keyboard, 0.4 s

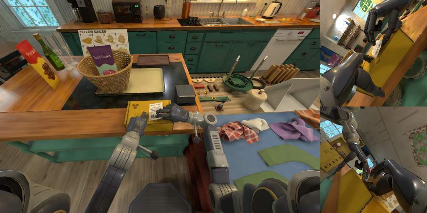R -2 471 339, -85 44 29, -50 -86 -14, 21, tips 15 27 124, 24 63 125, 6 63 125, -10 41 62, -22 40 56. L -96 516 306, -13 87 48, -31 42 -85, 96, tips 15 12 123, 24 -109 123, 6 -107 125, -10 -40 66, -21 -39 60. Base. Head 0 49. Camera 578, 0 76 65, 100 0 0

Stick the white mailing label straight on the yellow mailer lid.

R> d19 r2 s6 ring 0 0 1 little 0 1 1
